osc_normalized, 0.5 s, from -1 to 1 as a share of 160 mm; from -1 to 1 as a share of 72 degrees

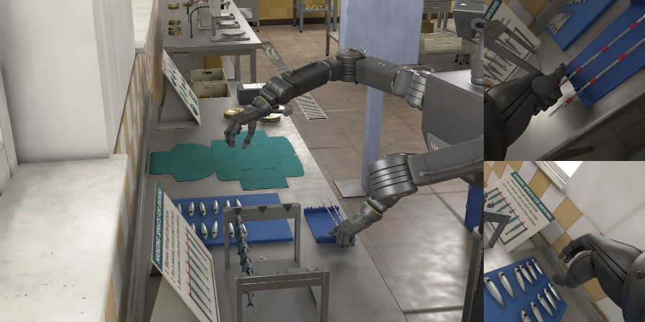R 578 -359 256, 33 9 -94, 91 24 34, 29, tips 13 18 105, 20 60 105, 5 60 105, -8 34 56, -18 33 51. L 330 -122 0, 0 0 -100, -99 17 0, 0, tips 49 -83 66, 19 -42 58, 4 -42 60, -10 -40 57, -24 -38 52. Base. Camera 1015 1214 890, -25 -89 -39, -96 28 -2

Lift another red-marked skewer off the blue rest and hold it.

[0.000, 0.000, 0.000, 0.000, 0.000, 0.000, 0.28, 0.000, 0.000, 0.000, 0.000, 0.000, 0.000, 0.000, 0.000, 0.000, 0.000, 0.000, 0.000, 0.000, 0.000, 0.000, 0.020, -0.003, 0.003, 0.000, 0.000, 0.000, 1.00, -0.012, -0.001, -0.001, 0.000, -0.001, -0.025, 0.000, -0.001, -0.028, 0.000, 0.000, -0.023, -0.004, 0.000, -0.006, 0.000, 0.000, 0.000]
